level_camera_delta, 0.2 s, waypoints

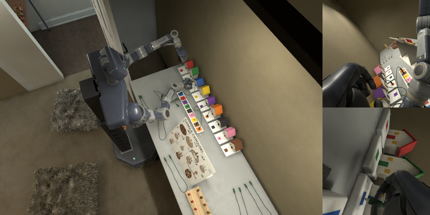R 230 1560 988, 84 54 -9, 10 0 99, 1, tips 18 34 106, 18 56 108, 7 44 65, -10 42 58, -21 41 53. L 126 1325 1048, 19 87 -47, -33 50 80, 12, tips 18 -28 106, 18 -65 107, 7 -44 75, -10 -41 66, -21 -39 59. Base. Camera 1607, -3 89 45, 100 3 0

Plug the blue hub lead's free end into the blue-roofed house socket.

R500500500500500500499t500503498i500496498m500500500r500500500l500500500 L500500500500500500501t500501500i500500500m500500499r500500500l500500500 B500500500
